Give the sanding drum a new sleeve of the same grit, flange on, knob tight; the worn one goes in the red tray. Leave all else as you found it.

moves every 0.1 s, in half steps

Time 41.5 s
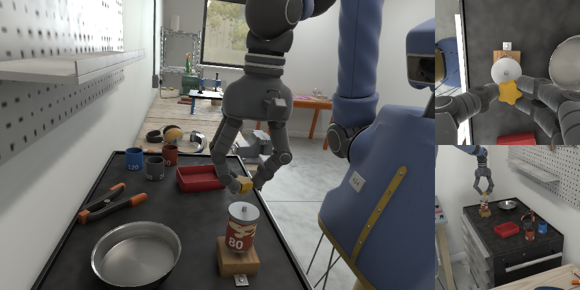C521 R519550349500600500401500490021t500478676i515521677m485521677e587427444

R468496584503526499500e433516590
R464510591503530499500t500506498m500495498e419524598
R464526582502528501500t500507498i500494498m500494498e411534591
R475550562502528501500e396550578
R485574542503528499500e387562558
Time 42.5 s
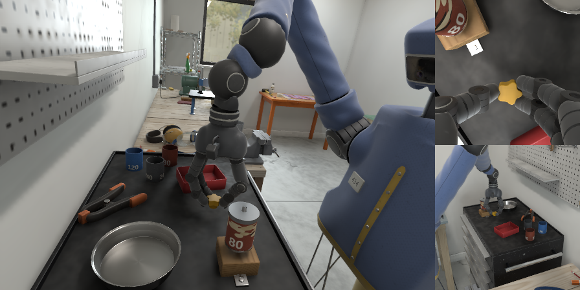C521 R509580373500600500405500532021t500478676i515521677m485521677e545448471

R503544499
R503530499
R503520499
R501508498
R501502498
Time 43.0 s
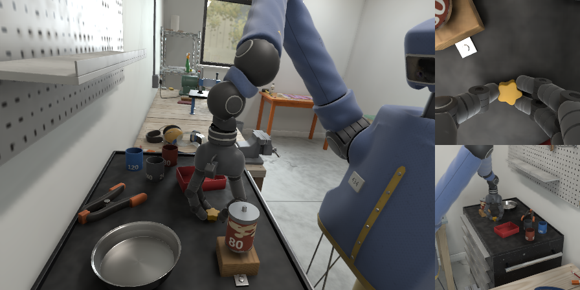C521 R509588374500600500405500531021t500478676i515521677m485521677e540451470

hold
hold
R501498498
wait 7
R503500499500502500500i500496499m500495499
R503500499500504500500t500503499i500498499m500498499
R503500499500502500500t500499500i500501500m500501500
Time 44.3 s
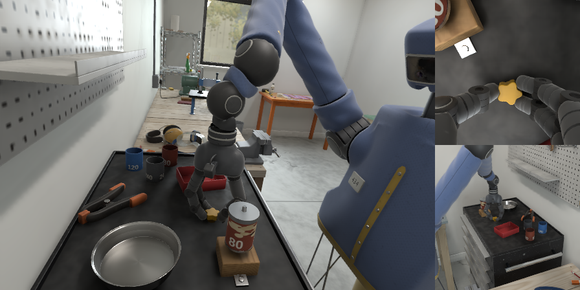C521 R508588374500600500405500533021t500478676i515521677m485521677e540451470

R504500498500498500500t500498500i500502500m500502500
R502498497500496500500t500497500i500503500m500503500
Rt500496500i500504500m500504500
R503494499t500490500i500510500m500510500
R503488499t500484500i500516500m500516500
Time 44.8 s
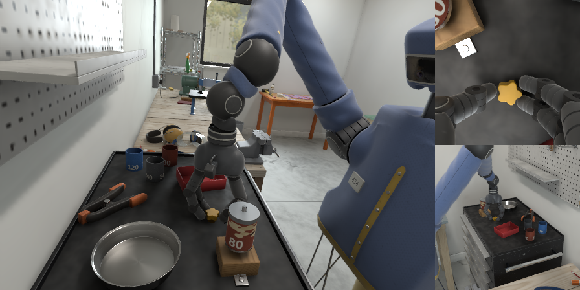C521 R508589373500600500405500531029t500473676i515525677m485525677e540451470

R503472499i500514501m500514501
R502454497
R502426497
R502406497
R503394495e555462507
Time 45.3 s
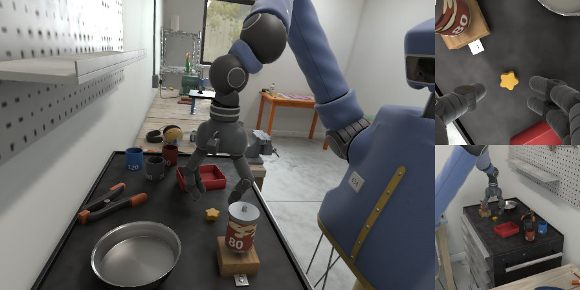C521 R508576374500600500405500531059t500458676i515540678m485540678e548446474

R505396489502500501500
R512406470
R522426447
R531454425
R539476409
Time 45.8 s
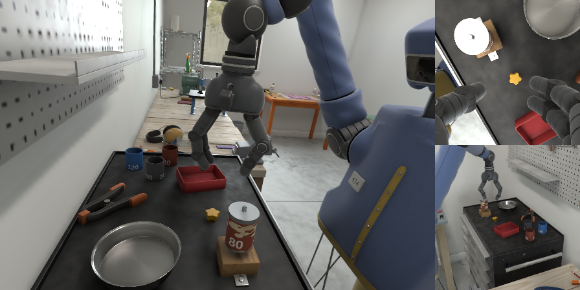C521 R513552364500600500405500531060t500458676i515540678m485540678e559438467

R541492405
R538500415
R528516437
R520534461
R509544482e475518484
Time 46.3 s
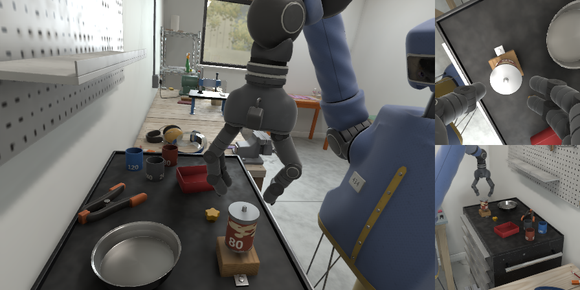C521 R521555345500600501405500531060t500458676i515540678m485540678e556440451

R504546493e475516491
R504538498
R504526498
R503512499
R503502499
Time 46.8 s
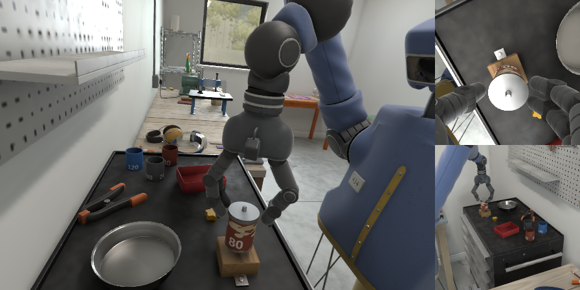C521 R521564344500600500405500531060t500458676i515540678m485540678e552443450

hold
hold
Rt500504500i500495500m500495500
Rt500512500i500488500m500488500
hold
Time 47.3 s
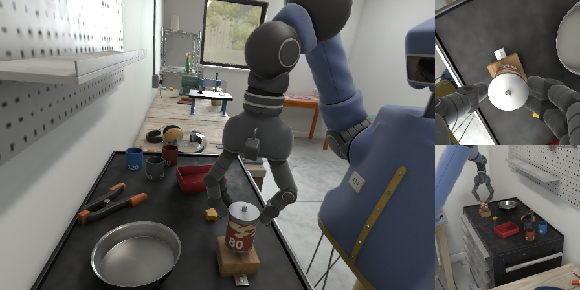C521 R521564344500600500405500531048t500464677i515534679m485534678e552443450

Rt500504499i500497499m500497499
Rt500508497i500493497m500495497
Rt500515495i500488496m500490496
R502496497t500516495m500489497
R501482498t500517496i500486497m500488498
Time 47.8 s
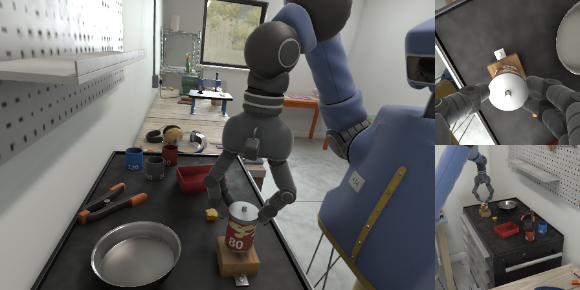C521 R521564344500600500405500531045t500466676i515534678m485532677e552443450

R503466499t500517496
R501454506
R498448515m500488497
R487462539
R481480564
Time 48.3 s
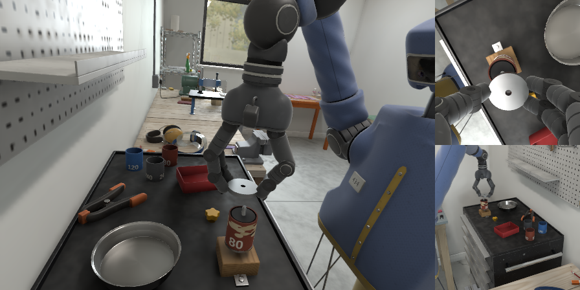C521 R519554350500600500405500531045t500466676i515534678m485532678e557439455

R474494585
R470498595
R471502593e508500569
R475508584e509502560
R483526560e495508542
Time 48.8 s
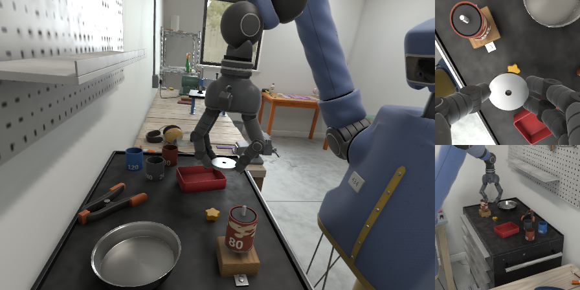C521 R511555374500600500405500531045t500466676i515534678m485532678e559439475

R489544540e479514525
R495542518e477514509
R500530504e483510501
R506514499e489506498
R506502499e496504500
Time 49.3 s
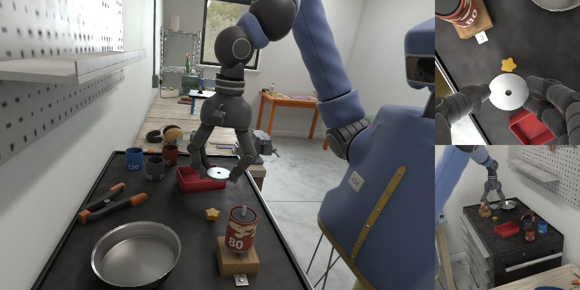C521 R510564378500600500405500531045t500466676i515534678m485532678e555442478

Re497502501
hold
R500500496
R498512492t500514496i500487497m500489497
R499528487t500513496i500488497m500490497
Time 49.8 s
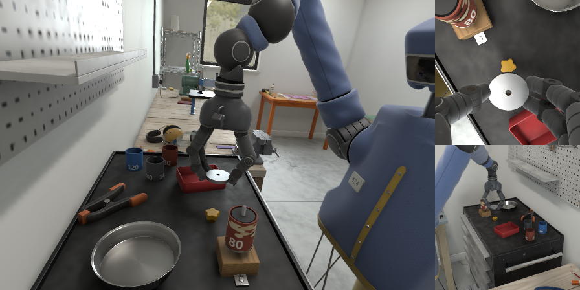C521 R509566377500600500405500531045t500466676i515534678m485532678e554442478

R497546482t500512497m500491498
R495560478i500489498
R497562482t500511497m500492498e460526477
R500554488e468522484
R503540495e475518491
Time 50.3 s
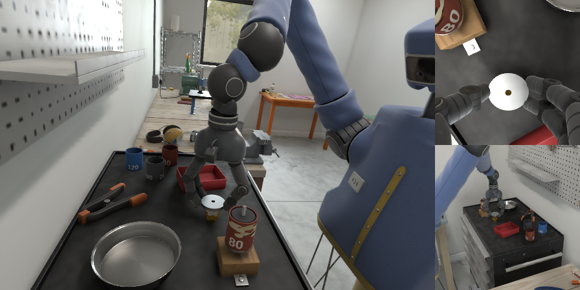C521 R508580374500600501405500531045t500466676i515534678m485532678e544448471

R504528498e481514497
R504520498e484512499
R503514499e487510499
R501506498e491506499
Re494504501
hold
